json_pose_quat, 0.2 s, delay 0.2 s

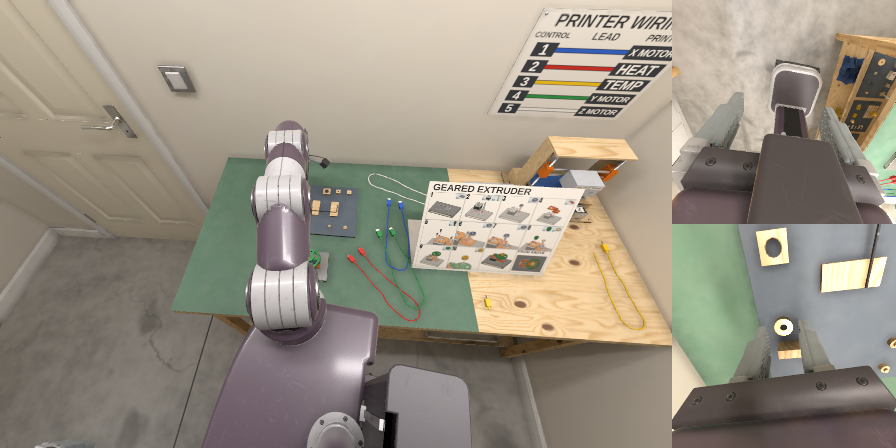R 196 -709 896, -1 0 -100, -17 98 0, 36. L 387 145 1072, 0 0 -100, 0 -100 0, 94. Base. Head -79 58. Camera -46 -70 1701, 10 -52 -85, -98 -18 0
{"right": {"position": [0.196, -0.709, 0.896], "rotation": [0.004, 0.087, -0.996, -0.002], "gripper": 0.036}, "left": {"position": [0.387, 0.145, 1.072], "rotation": [0.000, -1.000, 0.000, 0.000], "gripper": 0.094}, "base": [0.000, 0.000, 0.000], "head": [-1.386, 1.015]}

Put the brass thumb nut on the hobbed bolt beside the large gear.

{"right": {"position": [0.197, -0.710, 0.876], "rotation": [0.003, 0.087, -0.996, 0.002]}, "left": {"position": [0.388, 0.145, 1.072]}}
